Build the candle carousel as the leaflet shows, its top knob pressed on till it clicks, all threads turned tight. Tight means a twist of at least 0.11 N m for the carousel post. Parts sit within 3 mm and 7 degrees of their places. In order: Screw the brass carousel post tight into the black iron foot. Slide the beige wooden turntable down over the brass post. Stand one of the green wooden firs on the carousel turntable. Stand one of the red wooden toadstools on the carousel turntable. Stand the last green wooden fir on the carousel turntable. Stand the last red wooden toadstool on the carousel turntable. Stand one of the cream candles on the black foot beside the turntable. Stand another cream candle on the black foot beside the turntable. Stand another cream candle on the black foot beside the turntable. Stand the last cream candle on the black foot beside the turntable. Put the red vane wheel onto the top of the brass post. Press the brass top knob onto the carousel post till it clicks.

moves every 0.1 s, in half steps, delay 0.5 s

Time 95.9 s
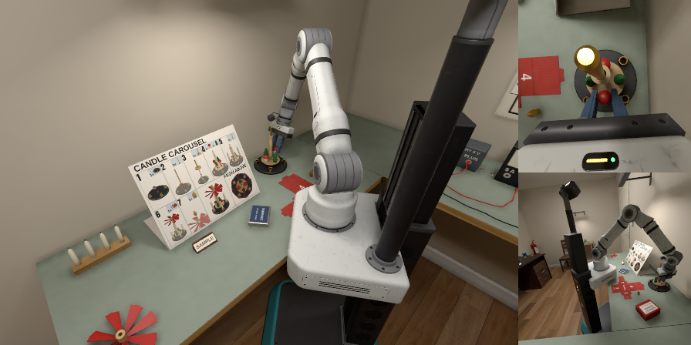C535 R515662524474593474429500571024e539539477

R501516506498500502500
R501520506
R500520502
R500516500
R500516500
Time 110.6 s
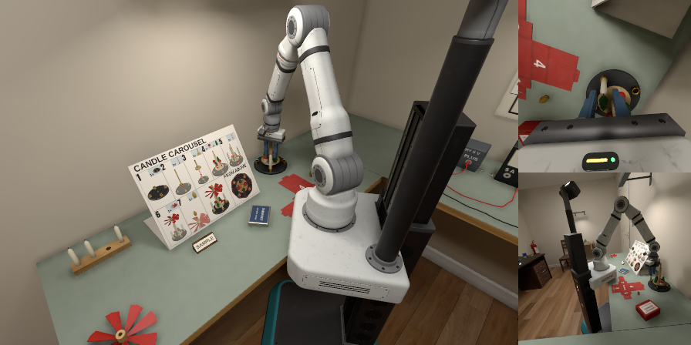C535 R509654505500600500408500539029e530521452

R439446392496500500500
R439446392496500500500
R438446390
R438444390496500502500
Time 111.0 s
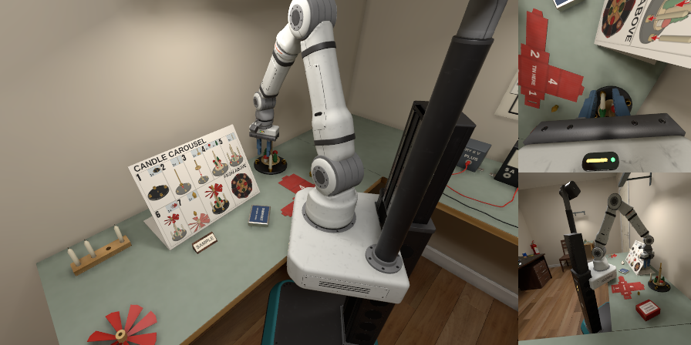C535 R499644487499600499407500538029e530514435

R436444390494500503500
R436446390
R429450393494500503500
R421454398
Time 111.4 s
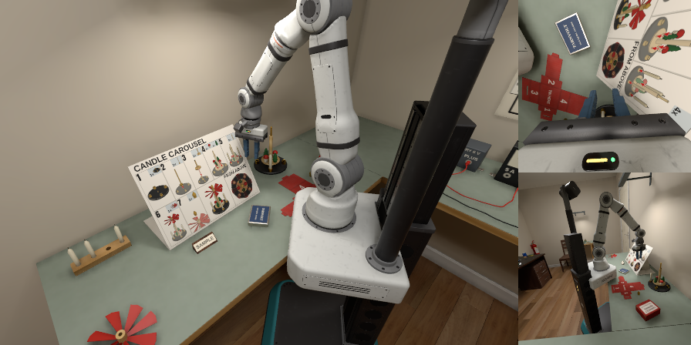C535 R487634465499600497408500538029e534509419

R410462405
R400470412494500501500
R389480421
R380490432494500503500
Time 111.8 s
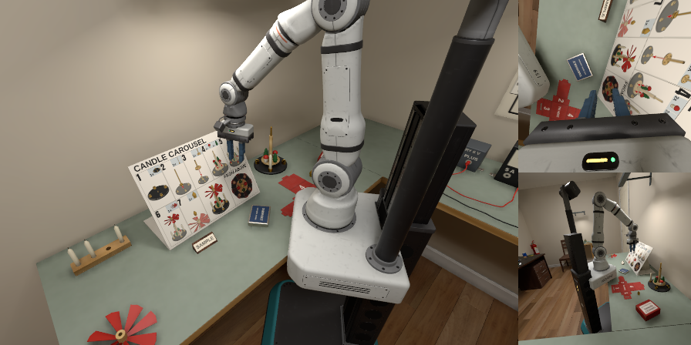C535 R474623443498600495408500538029e539507410

R374500445
R371508455496500502500
R368514463496500502500
R366518469496500502500
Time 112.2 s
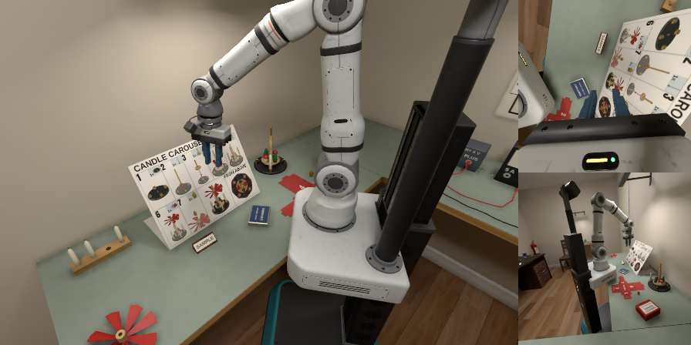C535 R456615424497600493408500538029e531509408

R364520472496500502500
R364522472496500502500
R366526469496500502500
R370532467496500502500
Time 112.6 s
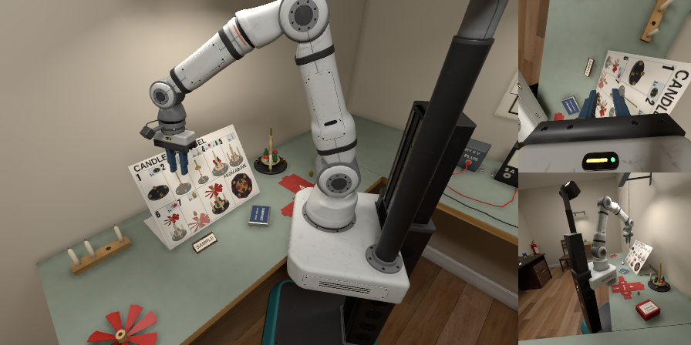C535 R431615413497600491408500538029e511515408

R376544462
R383558458496500502500
R397576452496500504500
R412588449496500504500
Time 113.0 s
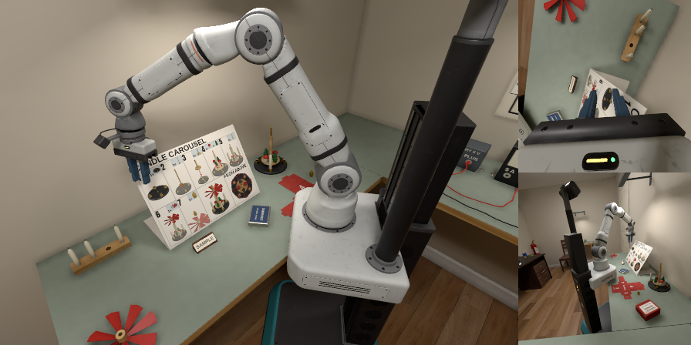C535 R404619407496599489408501538029e489528408

R435592450
R453590455498500502500
R470572467
R484548478498500502500
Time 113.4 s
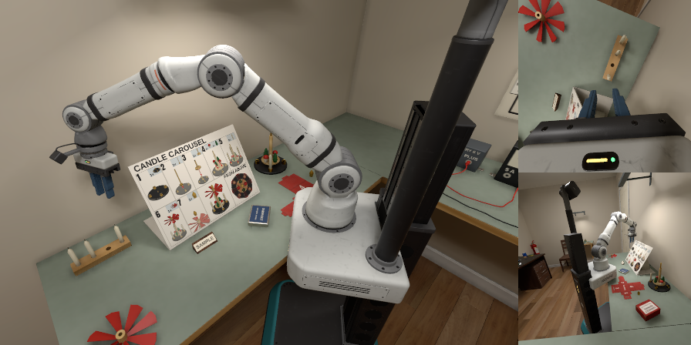C535 R379628399495599487408501538029e469548405

R493522491
hold
hold
hold
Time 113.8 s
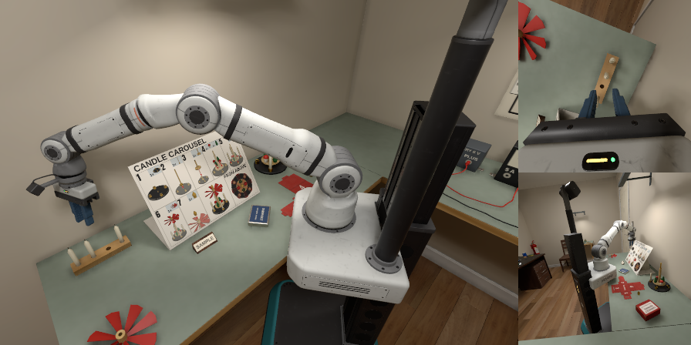C535 R367646390494599485407500538029e459565400

hold
hold
R500518500
R498540498
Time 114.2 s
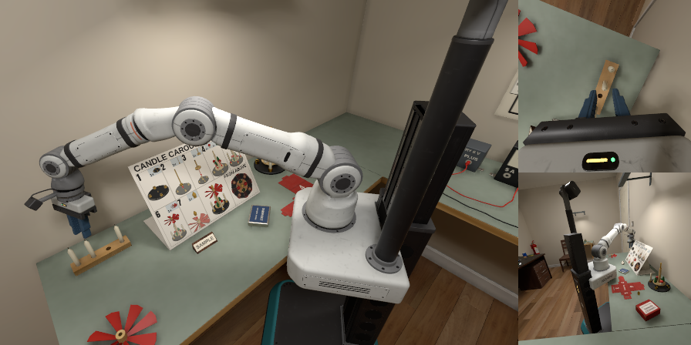C535 R365650388494599485407500538029e458567400

R498564496
R497570494
R500562496
R500544496
R498520498
R500506498
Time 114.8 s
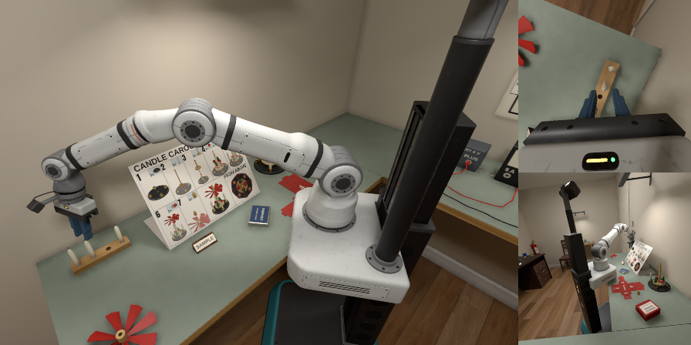C535 R365655388494599485407500538029e457570400

hold
R502500500
R502500500500502500481
hold
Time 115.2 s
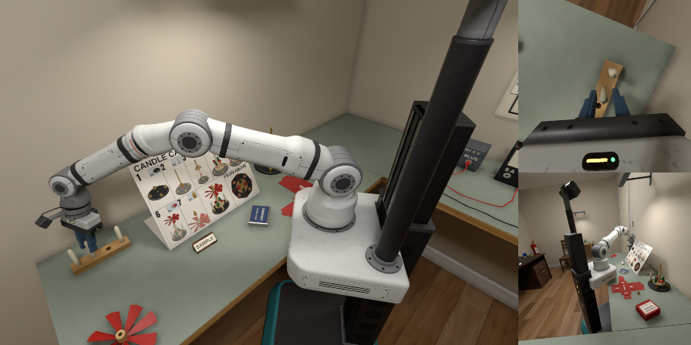C535 R365667387494599485407500538029e455575399

R500498500
hold
hold
hold
R500496500
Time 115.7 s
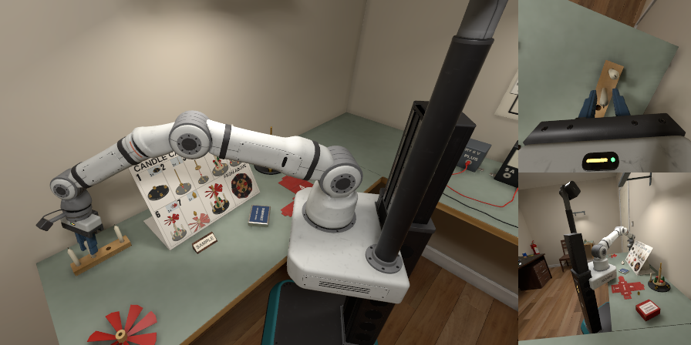C535 R365667387493599485408500539029e455575399

R500482500
R502460502
R511430505
R521406508
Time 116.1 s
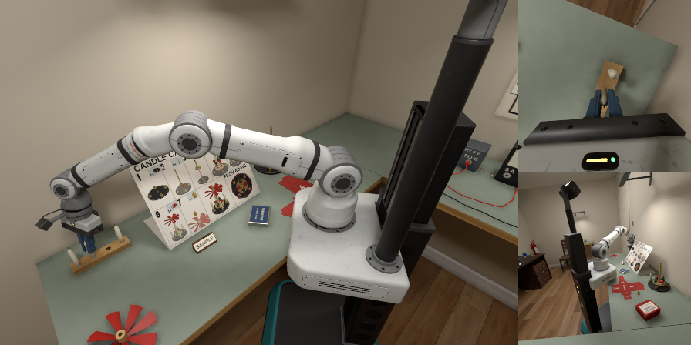C535 R365667387493599485408500539012e455575399

R540388514
R558386520500502500500
R577394530
R590408537500504498500
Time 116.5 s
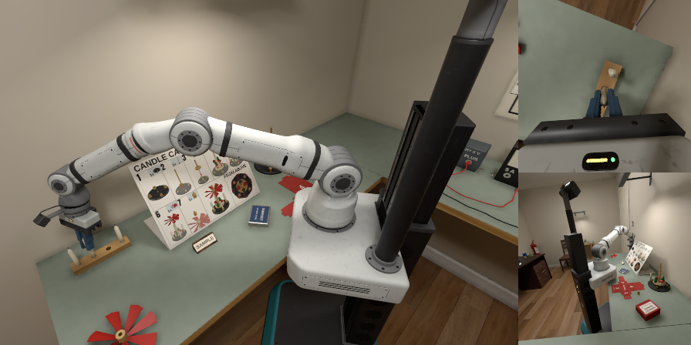C535 R365660387493599485408500539012e457570400

R603426544
R612442549500502498500
R618458552500502500500
R620466554500504500500
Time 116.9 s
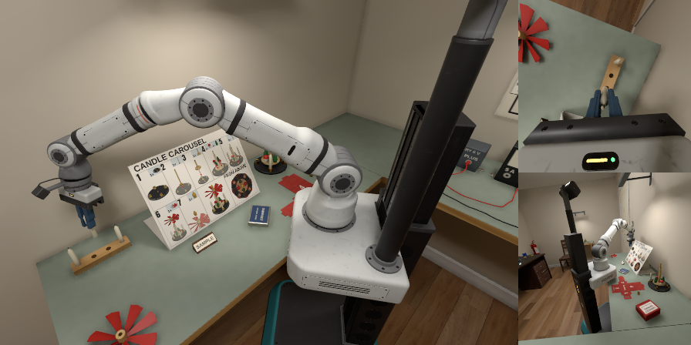C535 R376637391493599485408499540012e468549402

R623474558
R621480562500502498500
R619486566500502498500
R616488573500504498500
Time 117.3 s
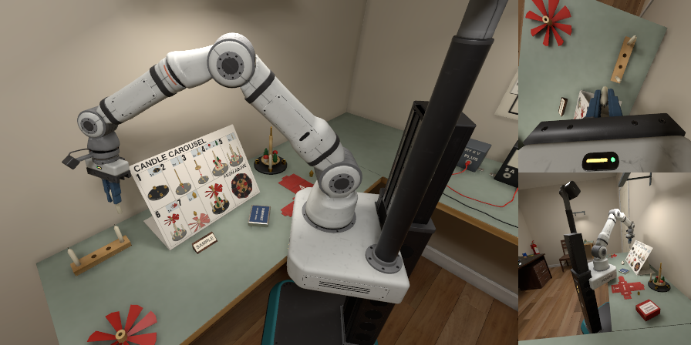C535 R398625400492599485409499541012e487529406

R612492577
R609496583500504498500
R605502588
R602506592502504500500
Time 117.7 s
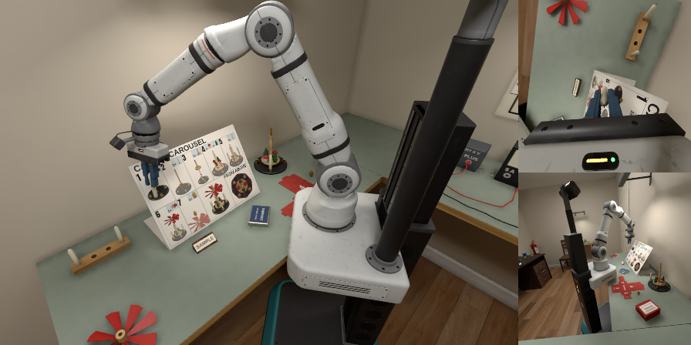C535 R423621412492598484410499544012e507517410

R598510596
R595512601502504498500
R591514603
R591514603500504498500
